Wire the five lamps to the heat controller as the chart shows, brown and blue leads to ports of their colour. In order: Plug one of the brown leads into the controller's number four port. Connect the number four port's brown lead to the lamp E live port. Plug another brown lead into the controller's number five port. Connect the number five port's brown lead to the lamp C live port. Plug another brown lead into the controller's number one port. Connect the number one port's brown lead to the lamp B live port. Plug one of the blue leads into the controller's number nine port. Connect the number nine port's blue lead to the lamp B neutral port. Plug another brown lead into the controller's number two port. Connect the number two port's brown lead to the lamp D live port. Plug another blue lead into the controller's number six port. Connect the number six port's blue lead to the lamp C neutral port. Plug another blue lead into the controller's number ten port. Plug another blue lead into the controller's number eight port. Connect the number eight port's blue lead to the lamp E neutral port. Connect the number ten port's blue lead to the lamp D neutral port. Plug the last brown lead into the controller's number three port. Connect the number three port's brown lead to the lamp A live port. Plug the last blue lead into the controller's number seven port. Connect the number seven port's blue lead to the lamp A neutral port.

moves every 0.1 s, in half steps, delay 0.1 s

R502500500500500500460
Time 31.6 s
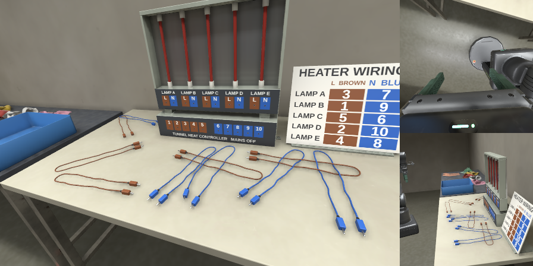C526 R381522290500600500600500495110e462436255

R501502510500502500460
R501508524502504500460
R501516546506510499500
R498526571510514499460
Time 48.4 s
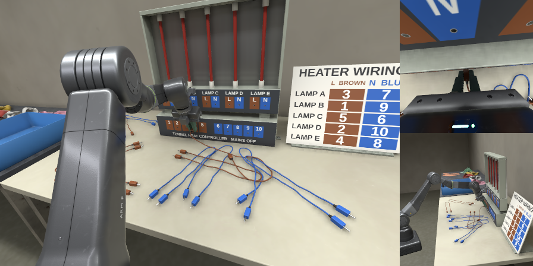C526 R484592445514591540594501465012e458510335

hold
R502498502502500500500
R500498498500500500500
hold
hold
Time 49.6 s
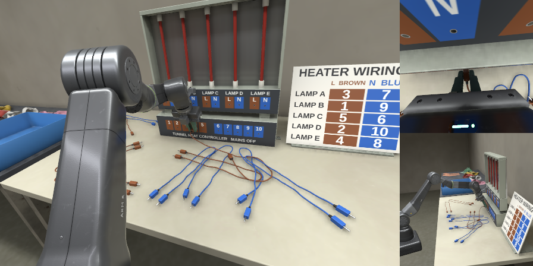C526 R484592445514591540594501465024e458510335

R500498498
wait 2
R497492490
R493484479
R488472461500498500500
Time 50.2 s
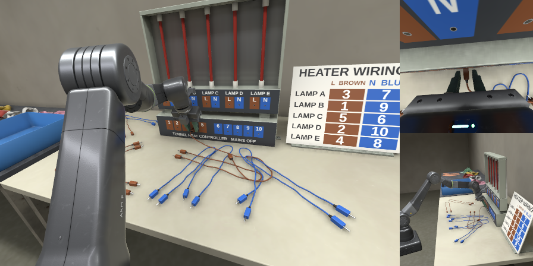C526 R484591443514591540594501465027e458509334

R486460445500494500500
R485450425500488500500
R490446413500480500500
R509452410500474500500
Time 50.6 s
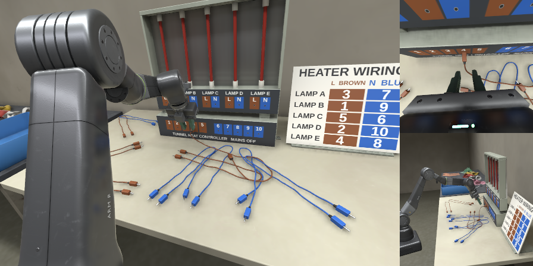C526 R481580427510590541597501474027e457495318

R534464414500470500500
R565484432498468500500
R589502447498466498500
R605518459498466500500
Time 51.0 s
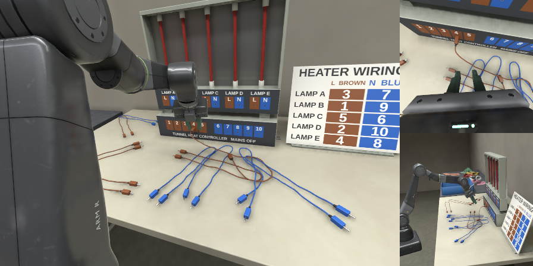C526 R494576412501591542600500499027e464489306

R610524464500468500500
R600530467500474500500
R580534468500480500500
R552534470500486498500
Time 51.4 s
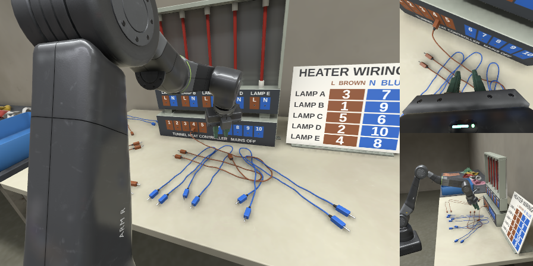C526 R514582406492591542598501517027e473491307

R531530475500492498500
R518520481
R508514487
R503508492500500500500
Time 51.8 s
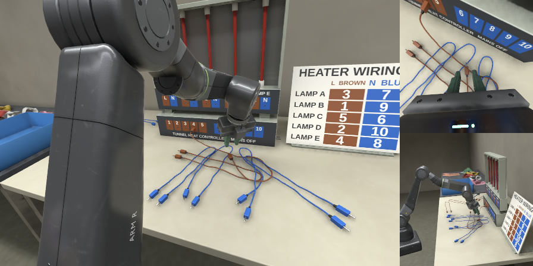C526 R521588401490591541597500523027e479492308

R501504496
R501502496
hold
hold
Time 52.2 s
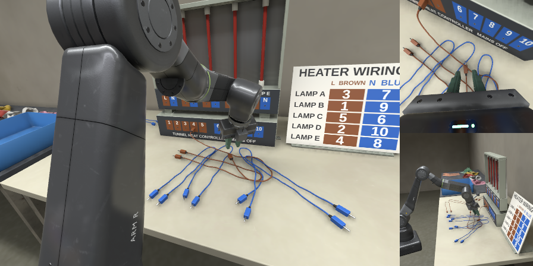C526 R521589400490591541597500523027e479492308

hold
hold
hold
R496498499
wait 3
R500500488500500500494
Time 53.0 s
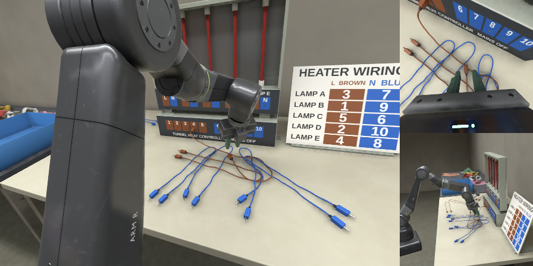C526 R521589400490591541597500523027e479492308

R499504480
R499518480
R498534486
R496548499
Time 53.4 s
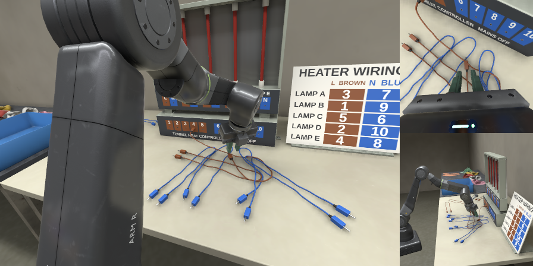C526 R521593397490591541597500523021e479492307

R493550511
R493536521
R493518525
R493506519
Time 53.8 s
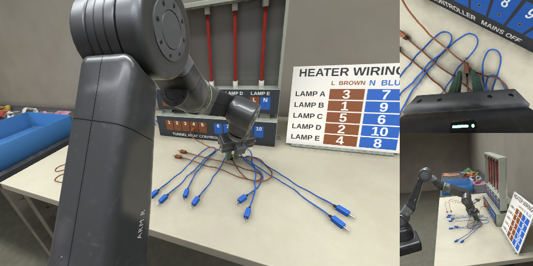C526 R520602400490591541597501523021e481495313

R496500513
hold
R498500500500502500500
R498498498500502500479
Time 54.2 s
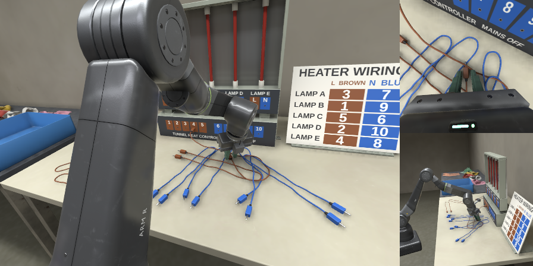C526 R520603403490591541597500523021e481497315

hold
R498498498
hold
hold
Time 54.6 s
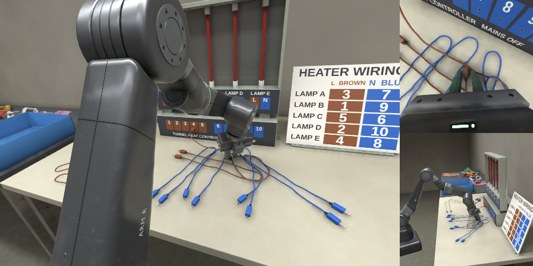C526 R519603403490591541598500522013e481497315

hold
hold
hold
R501494492
R502488484500502500500
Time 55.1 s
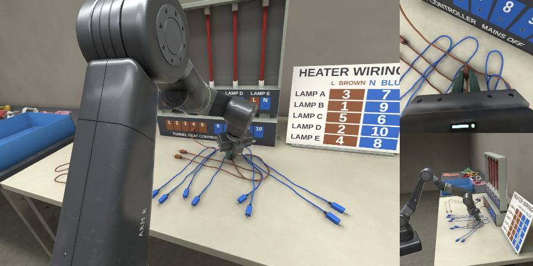C526 R519603403490591541598500522012e481497315

R503468477502510500500
R505448479502516500500
R508424485500524500500
R513408494500530500500
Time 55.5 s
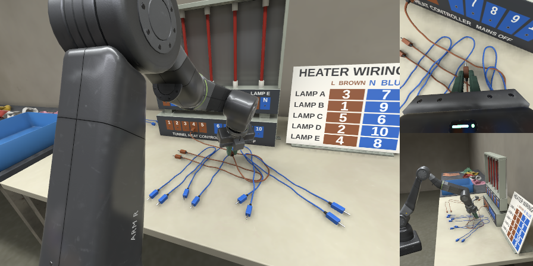C526 R521594398494590542599500513012e479493309

R525404507500534500500
R539410519500536500500
R555422531502536498500
R564432537502534498500
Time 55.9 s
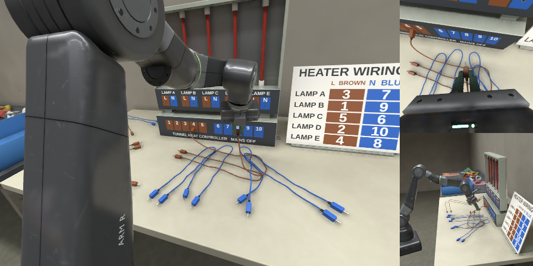C526 R530572402507590543598500483012e476489304

R558448540502528500500
R546462540502520500500
R531478536500512500500
R518490528500506500500
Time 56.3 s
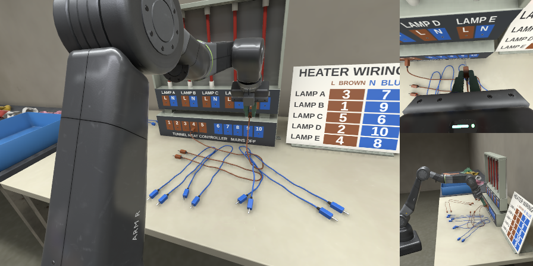C526 R540563411514590541594501467012e481495312

R509496519502504498500
R504496512
R501498508
hold
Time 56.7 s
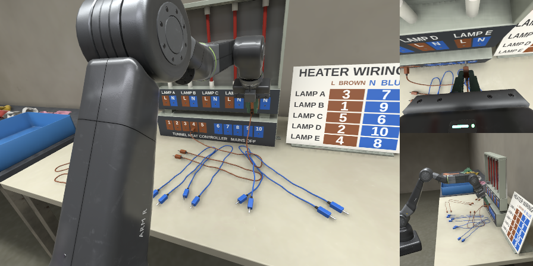C526 R542563415515590541594500465012e481497314

R498498500
hold
hold
hold
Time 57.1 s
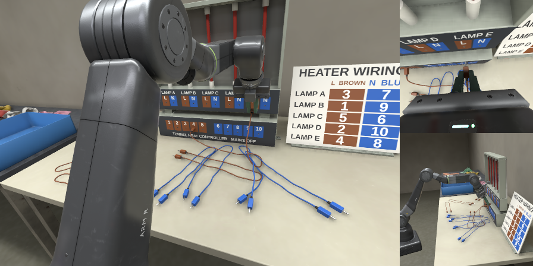C526 R542563415515590541594500465012e482497315

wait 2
R505498518
R511500535
R513502536
R510498529
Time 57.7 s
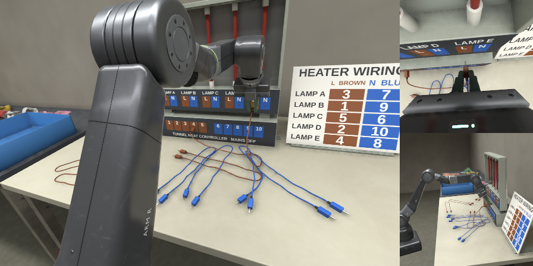C526 R544563419515590541594500465012e483500319

R507496521
R504496516
R504496516
R505500520
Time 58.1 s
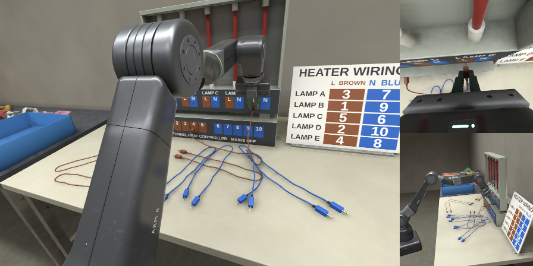C526 R546563425515590541594500465012e485505323

R507500521
R507500521
R505500518
R504500514
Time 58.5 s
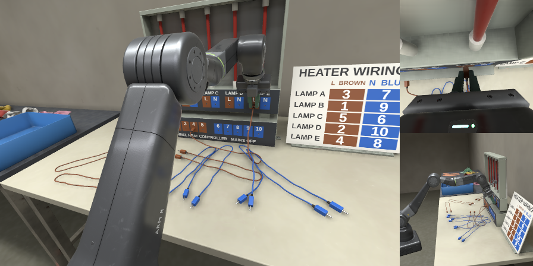C526 R547563427515591540594500465012e487509327

hold
hold
hold
R501500506504500499500
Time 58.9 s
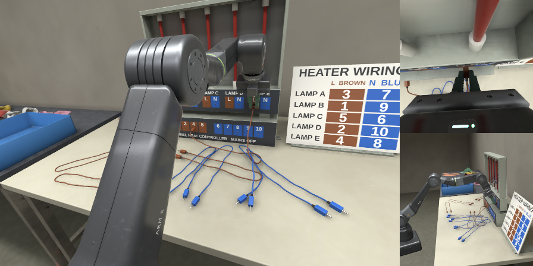C526 R547563427515591539594500465012e487509328

R498498498502500500500
hold
R498498498500500500500
hold
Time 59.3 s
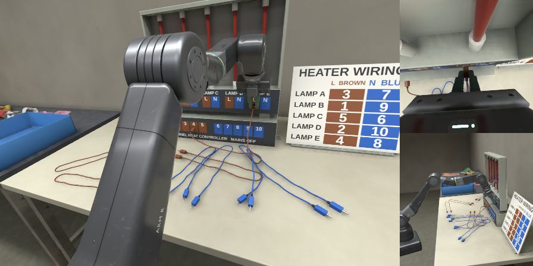C526 R547563427515591539594500465012e487508327

hold
hold
R498498498500500500515
hold
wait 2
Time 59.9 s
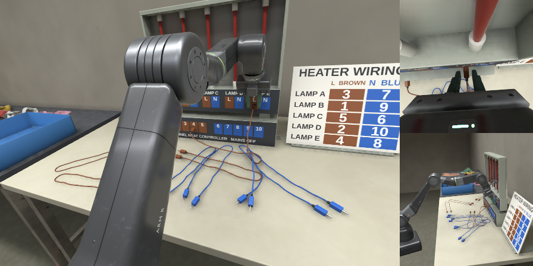C526 R547563427514591539594500465027e487508327

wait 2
R497492490
R491486481500498500500
R483478468500494500500
R472474462500490500500
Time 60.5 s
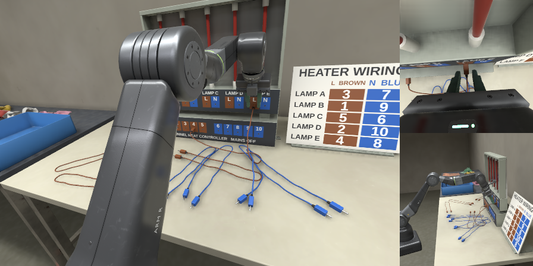C526 R545561425514591539594500466027e486506325

R454480462500480500500
R435496469500466500500
R415516482500452500500
R400532494500440500500
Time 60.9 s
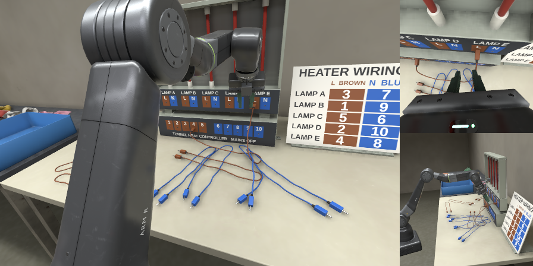C526 R531560417503591542600500491027e480496315

R391540501500434500500
R389542502500432500500
R389542502500432500500
R391542501500432500500
